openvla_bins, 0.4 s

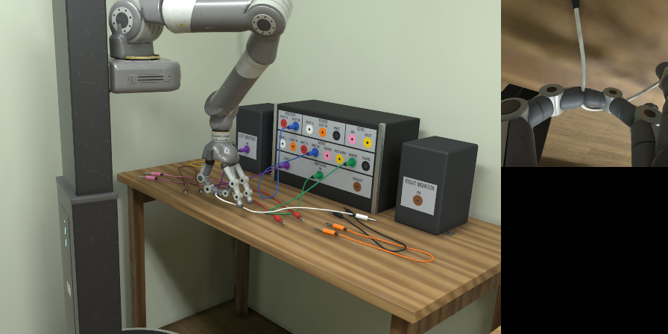R -100 88 1738, -4 98 19, 87 13 -47, 0, tips 0 -12 157, 30 95 177, 0 5 159, -30 94 176. Camera 599, 3 -96 -27

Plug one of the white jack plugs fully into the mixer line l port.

115 160 102 109 127 127 0 128 128 128 128 128 128 128 128 128 128 128 128
